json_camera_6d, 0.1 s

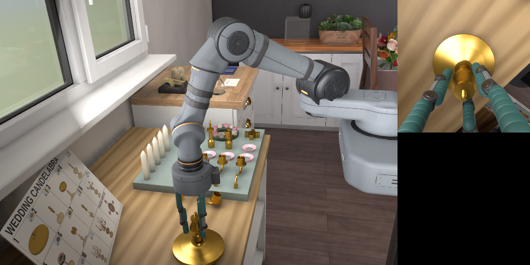R -6 263 1006, 7 90 43, 43 -42 80, 44. Camera 746, -7 -90 -43
{"arm": {"position": [-0.006, 0.263, 1.006], "rotation": [-0.901, -0.127, 0.415, 0.428, -0.416, 0.802], "gripper": 0.044}}

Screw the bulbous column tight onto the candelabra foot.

{"arm": {"position": [-0.006, 0.262, 1.007], "rotation": [-0.892, -0.135, 0.431, 0.446, -0.413, 0.794], "gripper": 0.044}}
